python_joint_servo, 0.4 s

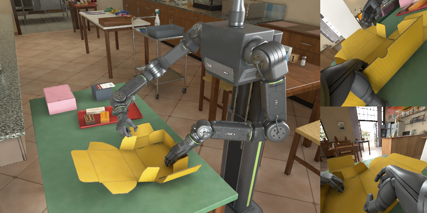R joints 38 34 -52 71 108 -56 -24, 503 -92 110, -43 57 -70, 77 64 5, 22, tips 14 16 91, 14 63 92, 5 37 63, -9 34 56, -18 33 50. L joints -14 14 -29 112 -1 -54 22, 365 59 14, 0 -14 -99, -97 24 -4, 81, tips 13 7 103, 18 -89 104, 3 -90 105, -10 -90 102, -23 -87 87. Torso joints 813. Base. Camera 902 884 796, -43 -78 -46, -88 48 0
right.servo_j([0.655, 0.596, -0.900, 1.239, 1.889, -0.969, -0.410])
right.gripper.move(0.022)
right.move_thumb(0.014, 0.016, 0.091)
right.move_index(0.014, 0.063, 0.092)
right.move_middle(0.005, 0.037, 0.063)
right.move_ring(-0.009, 0.034, 0.056)
right.move_little(-0.018, 0.033, 0.050)
left.servo_j([-0.238, 0.244, -0.503, 1.961, -0.020, -0.949, 0.387])
left.gripper.move(0.081)
left.move_thumb(0.013, 0.007, 0.103)
left.move_index(0.018, -0.089, 0.104)
left.move_middle(0.003, -0.090, 0.105)
left.move_ring(-0.010, -0.090, 0.102)
left.move_little(-0.023, -0.087, 0.087)
torso.move(0.813)
base.move(0.000, 0.000, 0.000)

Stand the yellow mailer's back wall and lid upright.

right.servo_j([0.648, 0.592, -0.895, 1.231, 1.901, -0.964, -0.376])
right.move_middle(0.005, 0.036, 0.063)
right.move_ring(-0.009, 0.034, 0.055)
left.servo_j([-0.220, 0.238, -0.505, 1.934, -0.001, -0.978, 0.384])
left.move_thumb(0.013, 0.006, 0.103)
left.move_middle(0.000, -0.087, 0.107)
left.move_little(-0.024, -0.088, 0.086)
